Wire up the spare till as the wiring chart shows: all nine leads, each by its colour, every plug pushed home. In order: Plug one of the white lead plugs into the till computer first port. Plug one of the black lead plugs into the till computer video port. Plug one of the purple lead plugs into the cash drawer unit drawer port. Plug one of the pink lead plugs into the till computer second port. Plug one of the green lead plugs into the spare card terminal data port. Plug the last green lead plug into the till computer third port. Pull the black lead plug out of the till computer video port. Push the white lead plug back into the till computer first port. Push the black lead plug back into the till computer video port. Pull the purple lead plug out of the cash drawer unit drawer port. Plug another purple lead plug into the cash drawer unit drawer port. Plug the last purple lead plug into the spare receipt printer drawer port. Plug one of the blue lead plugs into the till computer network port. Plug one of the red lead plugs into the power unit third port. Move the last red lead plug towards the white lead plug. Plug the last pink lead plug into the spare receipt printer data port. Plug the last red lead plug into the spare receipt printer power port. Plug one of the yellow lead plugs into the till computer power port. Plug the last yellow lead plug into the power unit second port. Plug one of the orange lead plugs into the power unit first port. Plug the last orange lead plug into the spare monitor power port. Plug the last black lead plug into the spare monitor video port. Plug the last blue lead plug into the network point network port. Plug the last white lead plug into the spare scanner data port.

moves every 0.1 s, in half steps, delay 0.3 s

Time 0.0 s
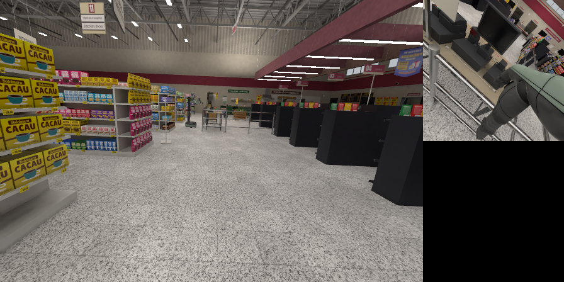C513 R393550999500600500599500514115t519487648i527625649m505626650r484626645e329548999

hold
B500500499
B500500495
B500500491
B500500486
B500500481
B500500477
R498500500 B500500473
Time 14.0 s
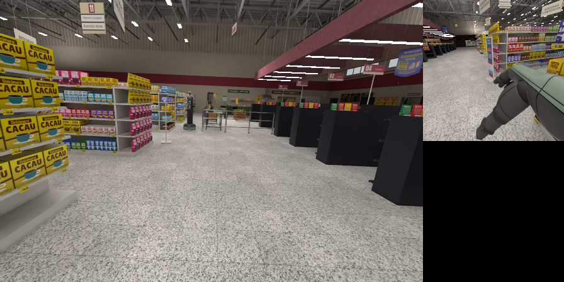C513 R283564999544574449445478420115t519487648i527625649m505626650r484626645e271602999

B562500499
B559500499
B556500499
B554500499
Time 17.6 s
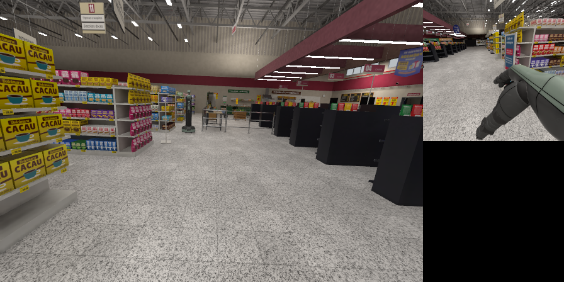C513 R311564999550574455455478413115t519487648i527625649m505626650r484626645e285602999

B553501511
B550500510
B546500509
B542500510
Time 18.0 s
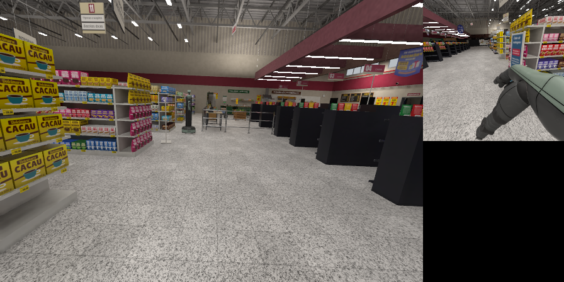C513 R321564999552574457459478412115t519487648i527625649m505626650r484626645e291602999

B537500509
B532500508
B527500507
B521500505
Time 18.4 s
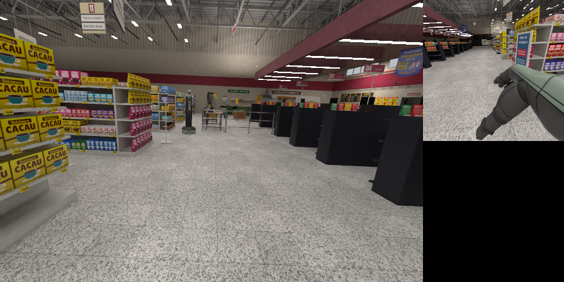C513 R329564999554574459461478410115t519487648i527625649m505626650r484626645e296602999

B515500503
B510500502
hold
B502500500
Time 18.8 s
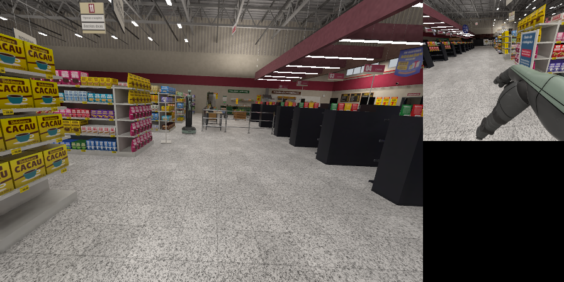C513 R335564999554574460463478410115t519487648i527625649m505626650r484626645e300602999

B504500499
B507500500
B511500500
B514500500
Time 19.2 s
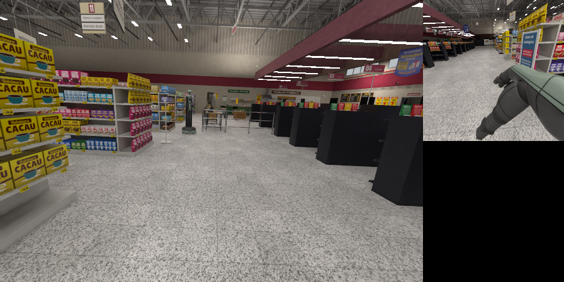C513 R336564999555574460464478410115t519487648i527625649m505626650r484626645e301602999

B517500500
B520500500
B523500501
B526500501
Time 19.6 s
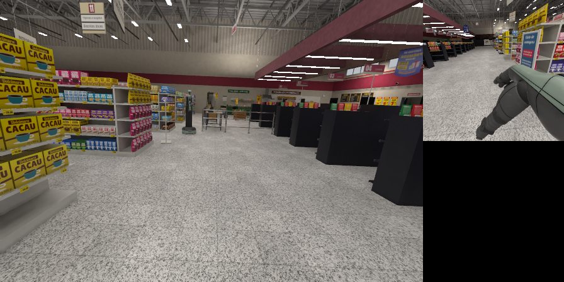C513 R337564999554574460464478410115t519487648i527625649m505626650r484626645e302602999

B529500501
B532500500
B535500500
B537500501
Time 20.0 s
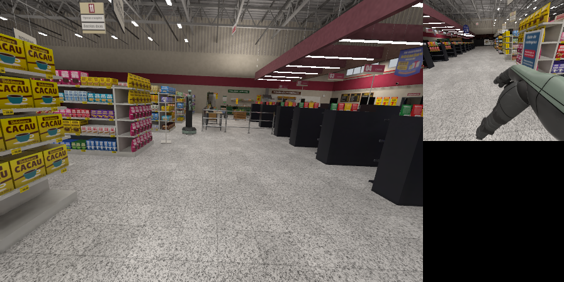C513 R340564999555574460464478410115t519487648i527625649m505626650r484626645e304602999

B540500501
B543500501
B545500501
B547500501
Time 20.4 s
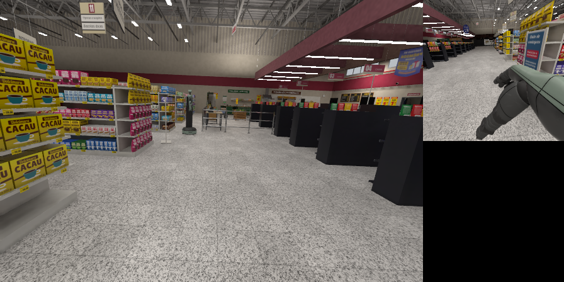C513 R344564999555574460464478409115t519487648i527625649m505626650r484626645e308602999

B549500500
B551500500
B554500501
B556500501
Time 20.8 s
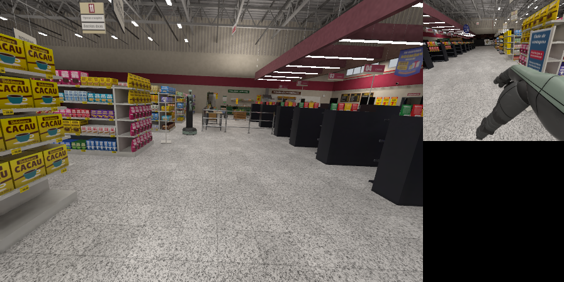C513 R349564999555574460464478409115t519487648i527625649m505626650r484626645e313602999

B557500501
B558500501
B560500501
B561500501
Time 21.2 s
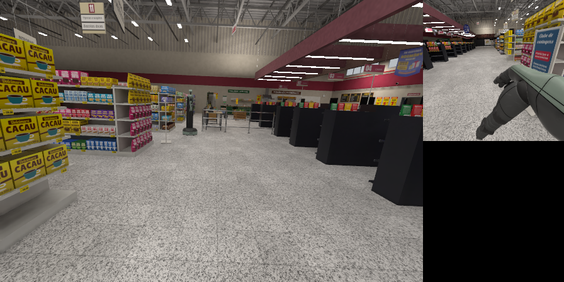C513 R355564999555574460464478409115t519487648i527625649m505626650r484626645e319602999

B563500501
B564500501
B564500501
B565500501
